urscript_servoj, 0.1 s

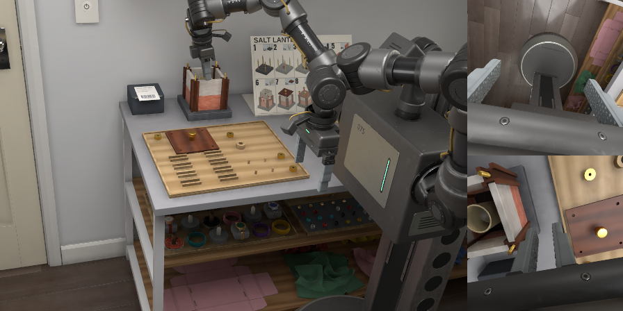R joints -25 137 -13 76 -71 52 -93, 366 -679 198, -18 0 -98, 2 100 0, 20. L joints 161 15 -122 117 -45 56 -165, 370 112 307, 0 0 -100, 0 -100 0, 110. Torso joints 570. Base. Camera 933 1040 982, -32 -79 -52, -94 33 8
servoj([-0.4328, 2.3918, -0.2261, 1.3205, -1.2364, 0.9015, -1.6258]) # right
rq_move(209) # right
servoj([2.8163, 0.2533, -2.1362, 2.0417, -0.7927, 0.9810, -2.8712]) # left
rq_move(0) # left
set_torso([0.570])
set_base([0.000, 0.000, 0.0000])

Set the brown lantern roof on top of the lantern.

servoj([-0.3908, 2.3141, -0.0584, 1.5030, -1.1897, 0.7400, -1.3817]) # right
rq_move(140) # right
set_base([0.000, 0.000, -0.0001])
